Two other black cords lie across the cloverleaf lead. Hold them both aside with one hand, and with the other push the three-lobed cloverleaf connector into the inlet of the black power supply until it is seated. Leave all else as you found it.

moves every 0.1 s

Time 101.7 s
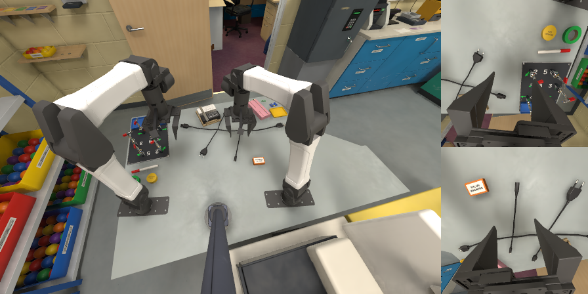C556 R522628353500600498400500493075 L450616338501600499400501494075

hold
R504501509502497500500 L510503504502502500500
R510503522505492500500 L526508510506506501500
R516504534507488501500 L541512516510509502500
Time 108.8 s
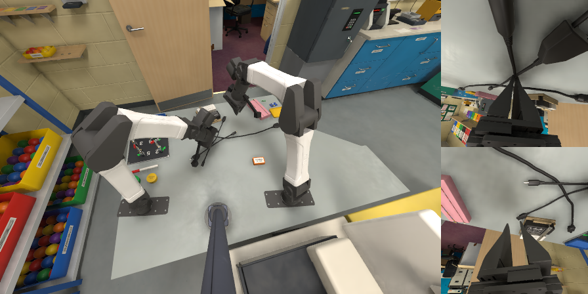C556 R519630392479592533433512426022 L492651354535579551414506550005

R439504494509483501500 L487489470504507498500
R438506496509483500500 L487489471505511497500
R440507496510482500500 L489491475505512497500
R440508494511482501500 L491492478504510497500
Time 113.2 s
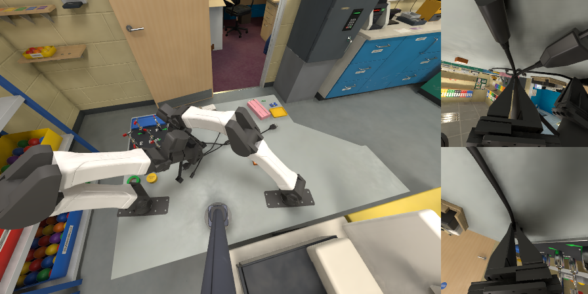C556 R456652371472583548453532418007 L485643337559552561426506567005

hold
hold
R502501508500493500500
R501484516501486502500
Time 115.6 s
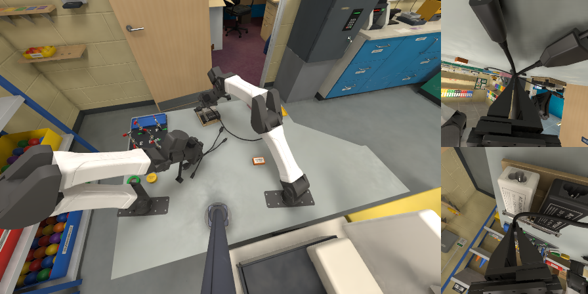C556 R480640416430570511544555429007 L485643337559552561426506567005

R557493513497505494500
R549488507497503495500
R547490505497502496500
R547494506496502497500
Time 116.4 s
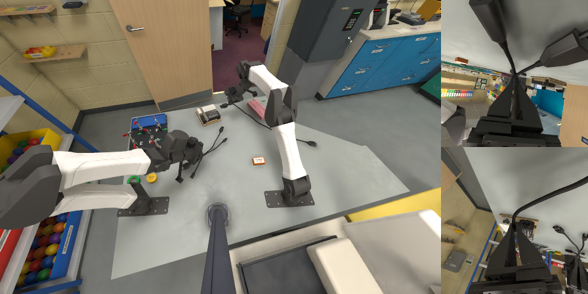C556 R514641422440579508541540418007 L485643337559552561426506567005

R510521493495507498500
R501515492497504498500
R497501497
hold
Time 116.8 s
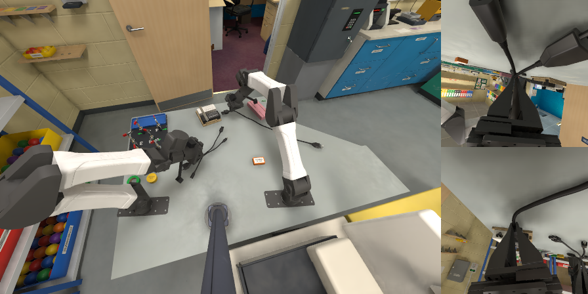C556 R515650419442581506538533414007 L485643337559552561426506567005

hold
hold
R496496499501499498500
R494502497499498496500
R493501498498497496500
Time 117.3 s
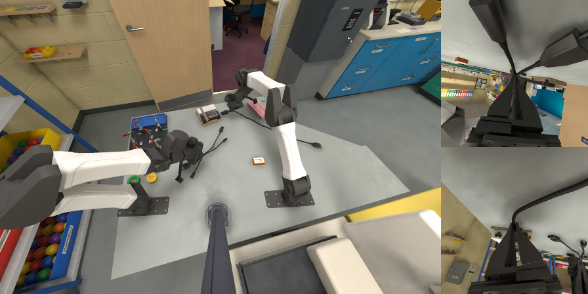C556 R515650418444582505539532414007 L485643337559552561426506567005

R493501500499498496500
R494501500
R495501499500500499500
R497501499
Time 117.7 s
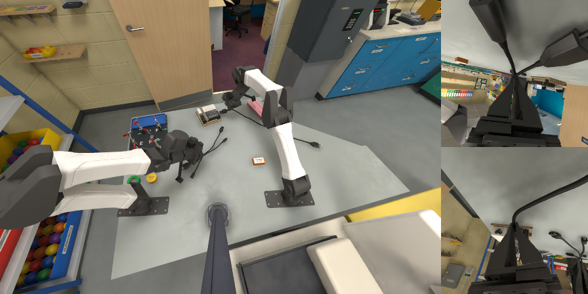C556 R512648418446584504542531415007 L485643337559552561426506567005

R498502499
hold
hold
R496501498500499500500
R495504496499499499500
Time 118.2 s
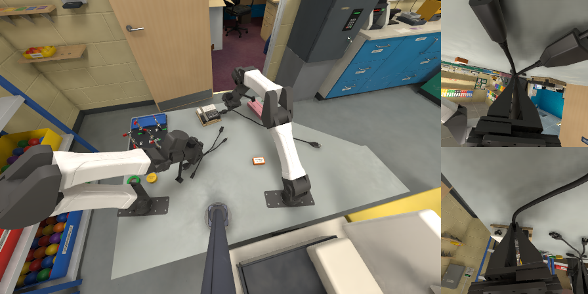C556 R512648418446584504542531414007 L485643337559552561426506567005

R494506496499499499500
R495509496498499499500
R495511496
R494513495498498500500
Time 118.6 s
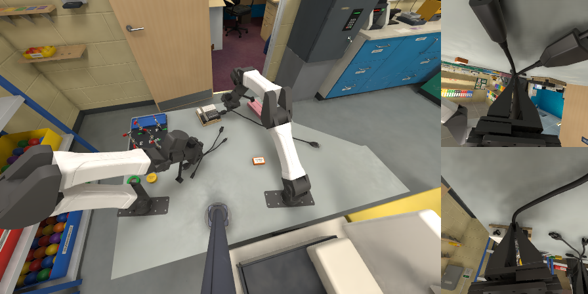C556 R511649417447585503543530415007 L485643337559552561426506567005

R493513495497498500500
R491513493
R490512493497498500500
R490511492496498500500
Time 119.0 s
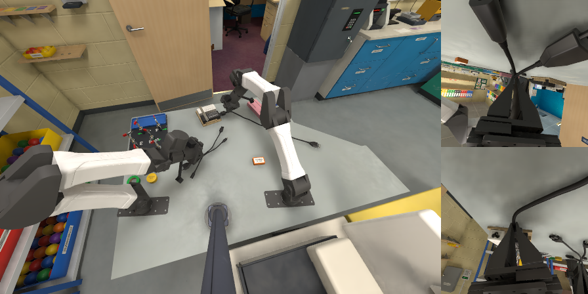C556 R510651417447585503543529415007 L485643337559552561426506567005

R489512490
R486512488495497502500
R479505485496495504500
R472498481496494506500
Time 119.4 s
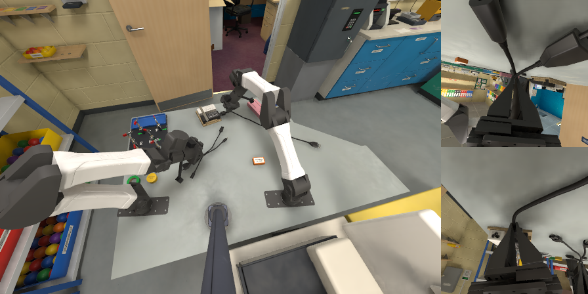C556 R510651417447585502543529415007 L485643337559552561426506567005

R471497480496494507500
hold
hold
hold
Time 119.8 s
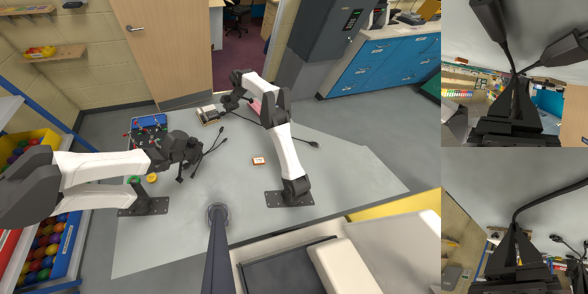C556 R509651416446584502543530415007 L485643337559552561426506567005

hold
R473489482498494503500
R471483481500494502500
R465481478499493503500
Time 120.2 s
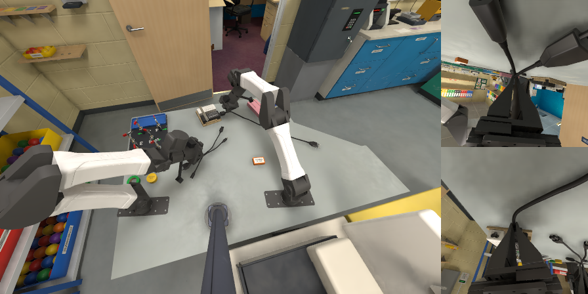C556 R509650416450586504545530416007 L485643337559552561426506567005

R457481473497492506500
R446481468495489511500
R437482463493487516500
R437483463493486517500
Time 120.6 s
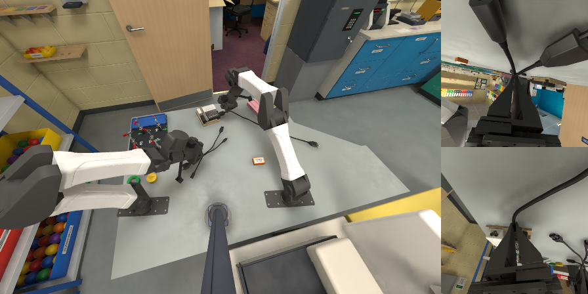C556 R507649415453588505546529416007 L485643337559552561426506567005

R438483464493486517500
hold
R439483464
hold
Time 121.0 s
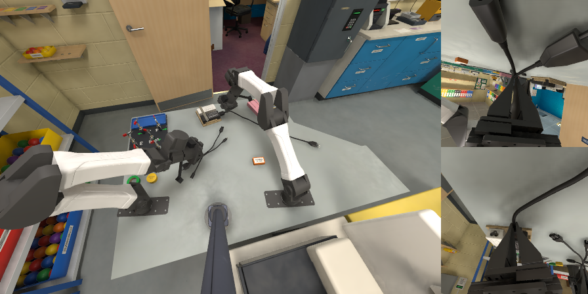C556 R507649415453588505546529416007 L485643337559552561426506567005

hold
R420483449489482522500
R402481434486478527500
R386476419483473532500
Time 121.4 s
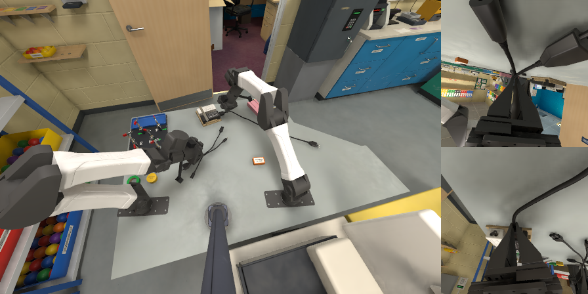C556 R506649415452588504545529416007 L485643337559552561426506567005

R371471404480469537500
R357465389477465541500
R346461376474461545500
R346459372473460546500
hold
R360464386476463541500
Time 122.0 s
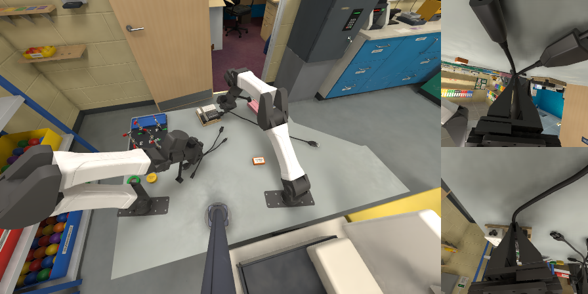C556 R503649414450586503545529416007 L485643337559552561426506567005

R500500500500500500500 L500500500500500500500
hold
hold
hold
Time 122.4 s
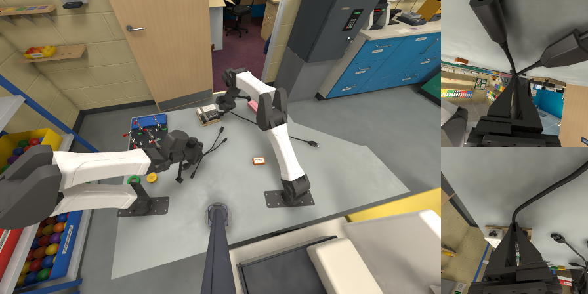C556 R507649415457590507545528415007 L485643337559553561426506567005

hold
R485497495
hold
R490498497498498506500
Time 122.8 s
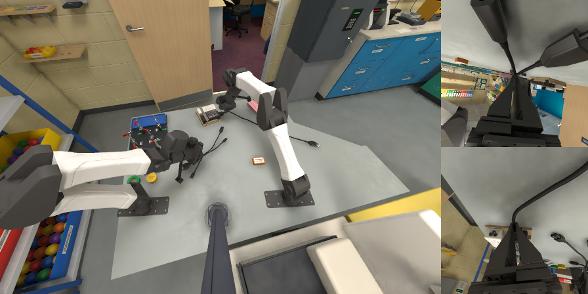C556 R507650415456589507544528415007 L485643337559553561426506567005

R501499503500500503500
R513501508501502500500
R525502513502504497500
R531503515503505495500
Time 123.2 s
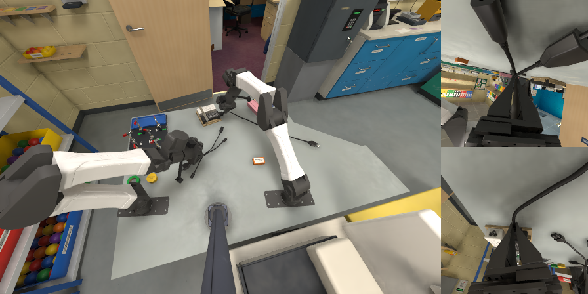C556 R508650416456590507544528415007 L485643337559553561426506567005

R531502515503505495500
R525502512502505496500
R515500507501502499500
R503499502500500502500
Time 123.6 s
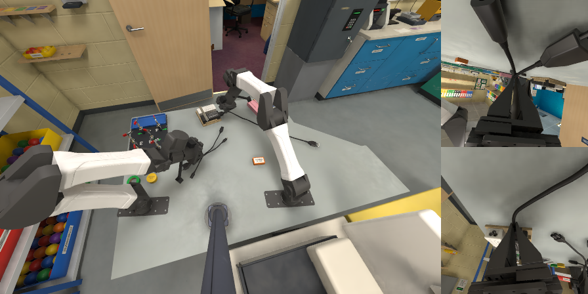C556 R508650416455589507544529415007 L485643337559553561426506567005

R492498497499498504500
R487498494498497505500
R486498494
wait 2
R489497496499497505538
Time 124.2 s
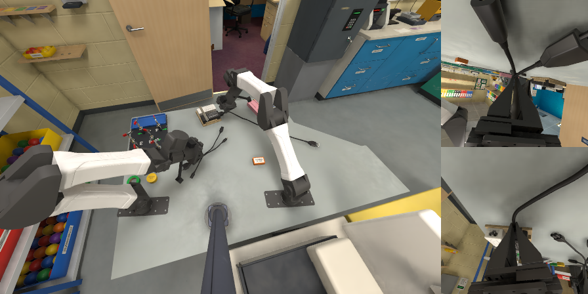C556 R507650415453588506544529415009 L485643337559553561426506567005

hold
R491498496
hold
R496492497 L504501504499499501500
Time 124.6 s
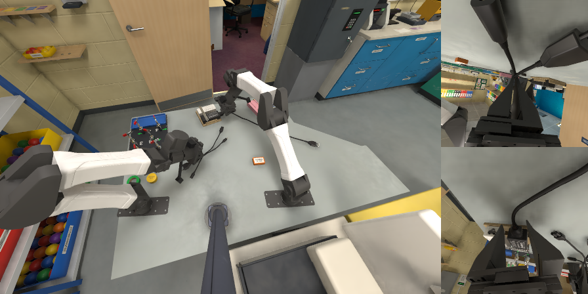C556 R506650414451587504544529415045 L485643337559553561426506567005

R499475496500498504500 L510506511495497504500
R503461494500498505500 L517509519492495506500
R507453489 L523506524492493506500
R512453488501500503500 L526504526492493506500
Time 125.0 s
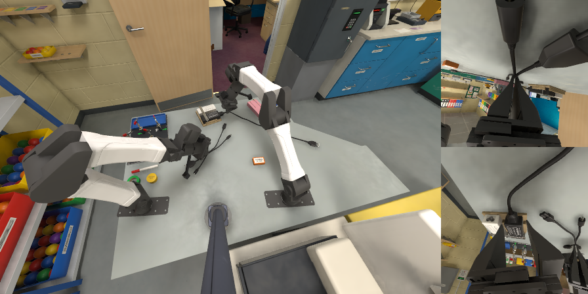C556 R508639411449586501545528415045 L491647344551563558421508561004

R514456488 L525503526492493507500
R514463488 L524505526492492508500
R511471489 L522507525492492508500
R507481491 L520509525491492508500
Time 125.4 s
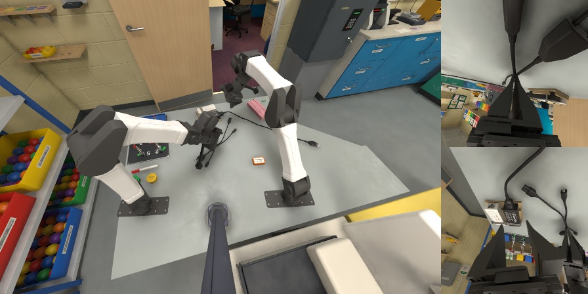C556 R512628407448585503544530415045 L501648354541573554415508553004

R504489494 L519510523490493509500
L517511518492494508500
L512512513496496505500
L505512508
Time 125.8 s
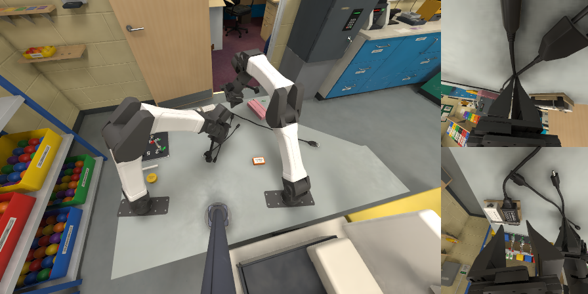C556 R513628407448585502544529415045 L507651361533580550412507547004

L501510503
hold
hold
hold
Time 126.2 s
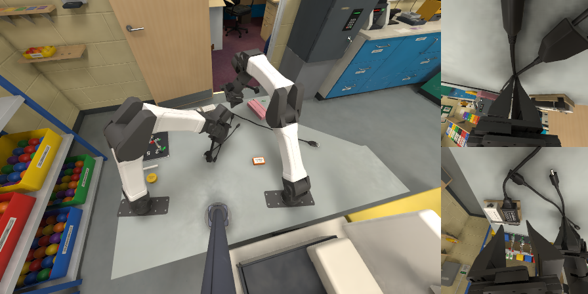C556 R513628407448585502544529415045 L507652361533580550412507547004

hold
hold
hold
hold
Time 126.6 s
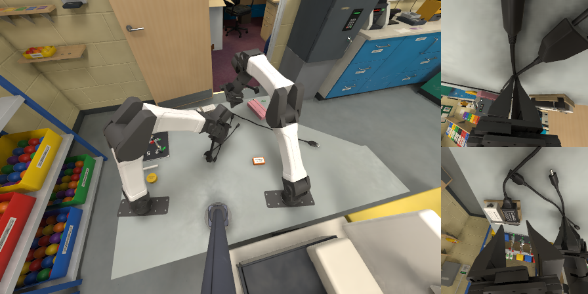C556 R513628407448585502544529415045 L507651361533580550412507547004

hold
hold
hold
L500507501500500501536
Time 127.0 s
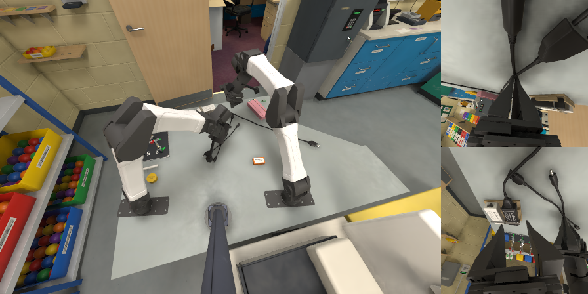C556 R513628407448585502544529415045 L507651361533580550412507547006

hold
hold
hold
L498502498
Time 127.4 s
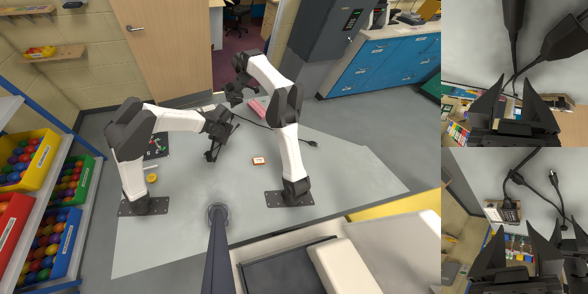C556 R513628407448585502544529415045 L508651361534579551412507547040

L497489493
L493474488
L490460484
L488452484
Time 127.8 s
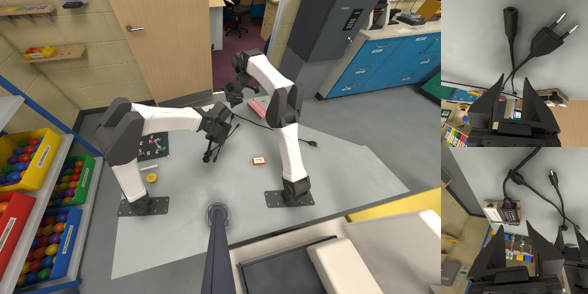C556 R513628407448585502544529415045 L504644356531582549412506547040

L486454485502499497500
L485461485
L487469486
L489475488
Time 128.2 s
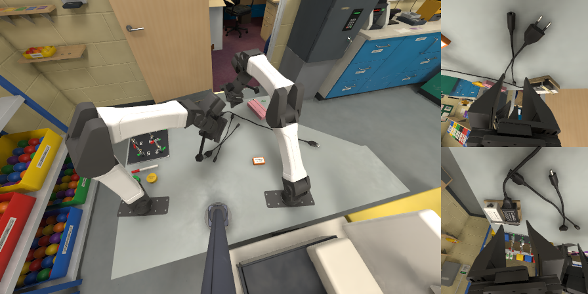C556 R513628407448585502544529415045 L499631350532581549412507547040

L491479490
L494482493
L497486497
hold
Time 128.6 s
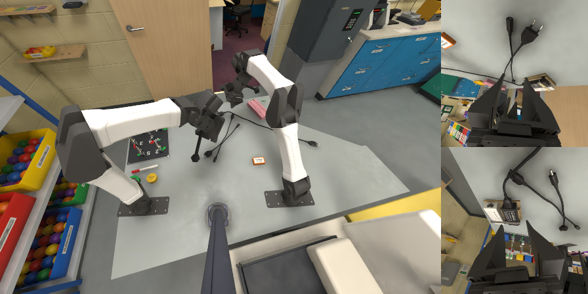C556 R513628407448585502544529415045 L496627348532581549412507547040

hold
L501494500
hold
hold
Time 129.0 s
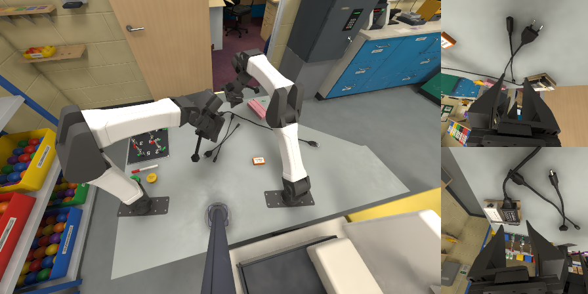C556 R513628407448585502544529415045 L497627348532581549412507547040

hold
hold
hold
hold
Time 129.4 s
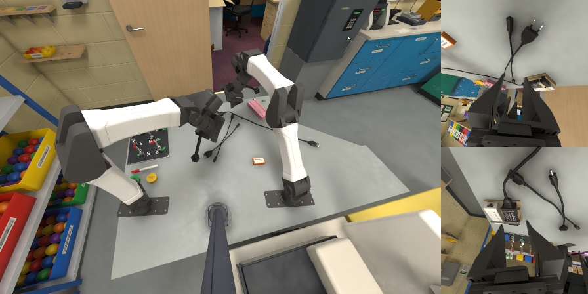C556 R513628407448585502544529415045 L496627348532581549412507547040

done
